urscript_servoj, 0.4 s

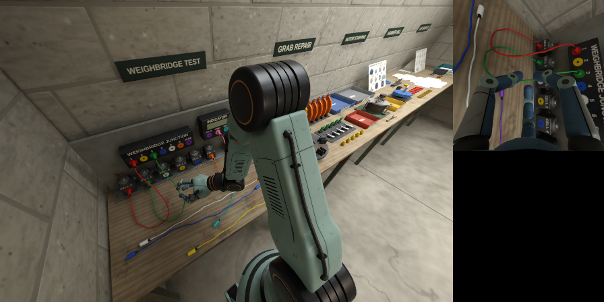R joints 5 26 140 -61 -57 68, 438 145 1000, 54 69 -48, 83 -35 44, 21, tips 0 -19 147, 16 9 146, -16 9 147. Torso joints 310. Base. Camera 40 167 1567, 62 -38 -69, -52 -85 0
servoj([0.0867, 0.4576, 2.4477, -1.0641, -0.9985, 1.1940])
rq_move(217)
set_thumb([0.000, -0.019, 0.147])
set_index([0.016, 0.009, 0.146])
set_middle([-0.016, 0.009, 0.147])
set_torso([0.310])
set_base([0.000, 0.000, 0.0000])

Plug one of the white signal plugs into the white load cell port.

servoj([-0.0995, 0.5387, 2.3626, -1.2119, -0.9421, 1.2059])
rq_move(216)
set_thumb([0.000, -0.020, 0.147])
set_middle([-0.015, 0.009, 0.147])
set_base([0.000, 0.000, 0.0001])
